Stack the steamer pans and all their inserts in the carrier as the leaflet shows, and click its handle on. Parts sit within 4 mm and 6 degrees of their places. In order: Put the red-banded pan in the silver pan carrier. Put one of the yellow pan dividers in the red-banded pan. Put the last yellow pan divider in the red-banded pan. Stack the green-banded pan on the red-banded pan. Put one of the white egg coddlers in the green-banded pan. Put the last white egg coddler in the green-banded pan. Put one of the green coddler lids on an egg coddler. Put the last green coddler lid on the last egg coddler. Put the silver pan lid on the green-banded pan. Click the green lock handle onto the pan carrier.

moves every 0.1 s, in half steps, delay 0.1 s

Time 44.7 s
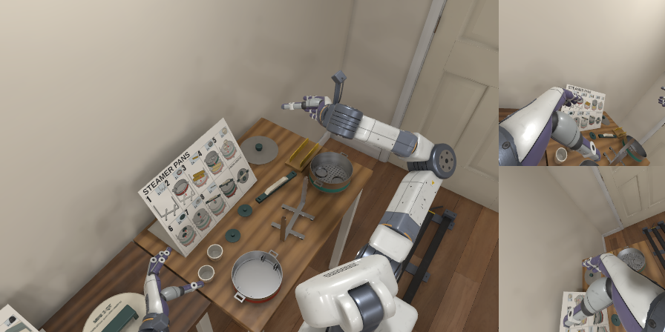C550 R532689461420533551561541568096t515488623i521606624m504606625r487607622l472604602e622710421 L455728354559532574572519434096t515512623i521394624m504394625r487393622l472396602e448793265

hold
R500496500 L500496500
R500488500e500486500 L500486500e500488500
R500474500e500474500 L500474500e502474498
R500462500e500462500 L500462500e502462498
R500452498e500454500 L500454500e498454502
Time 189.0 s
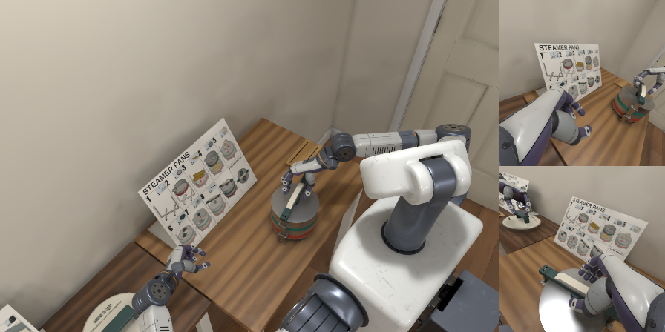C550 R535769440479590461406493533058t516509625i521585626m503581626r487581622l472583610e650721449 L463763378570564531540500408011t515471624i515435625m507457574r490459566l478461560e465734263

R504462503r500515499l501511495
R517448507m500504500l500506497
R534440514
R553444523
R570454530
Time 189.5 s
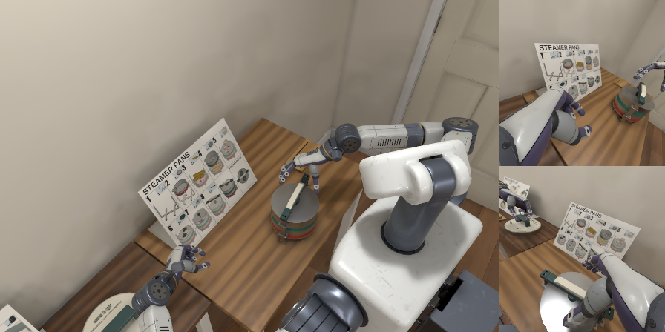C550 R538758442480590462406493533096t516488623i521606624m504607626r488606622l472603603e654714450 L462763378570564531540500408011t515471624i515435625m507457574r490459566l478461560e465734263

R578466532
R581472534
R577476534
R570478532
R556482526
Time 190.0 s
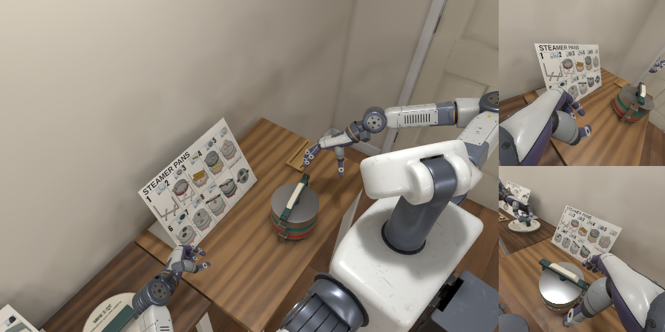C550 R559749451479590462406493533096t516488623i521606624m504607626r488607622l472604603e667684442 L463763378570564531540500408011t515471624i515435625m507457574r490459566l478461560e465734263

R541488519
R525494510
hold
hold
hold
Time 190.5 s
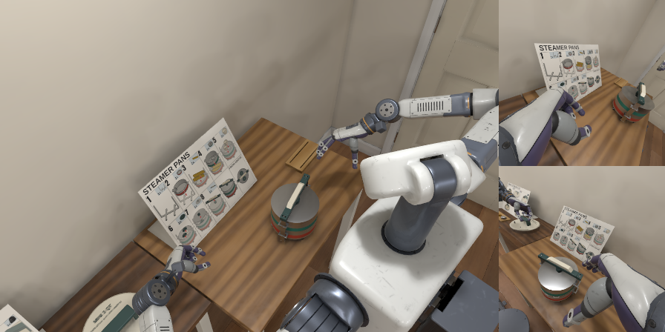C550 R568746455479590462406492533096t516488623i521606624m504607626r488607622l472604603e671675437 L463763378570564531540500408011t515471624i515435625m507457574r490459566l478461560e465734263

hold
hold
R500502498
hold
hold
hold
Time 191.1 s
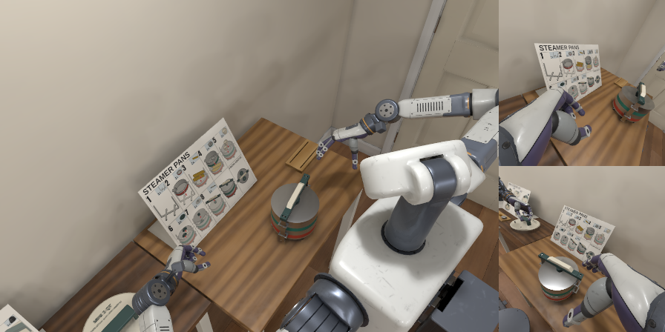C550 R568746455479590461406493533096t516488623i521606624m504607626r488607622l472604603e671675437 L463763378570564531540500408011t515471624i515435625m507457574r490459566l478461560e465734264

hold
hold
hold
hold
hold
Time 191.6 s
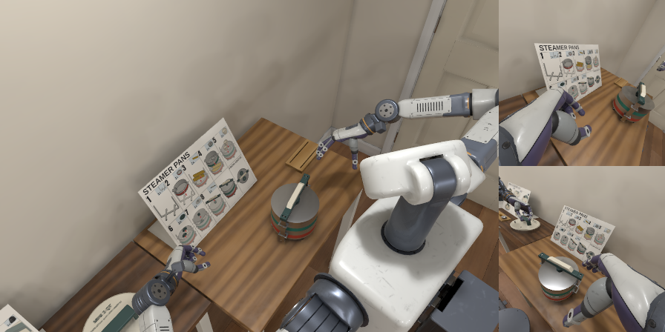C550 R568746455479590461406493533096t516488623i521606624m504607626r488607622l472604603e671675437 L463763378570564531540500408011t515471624i515435625m507457574r490459566l478461560e465734263

hold
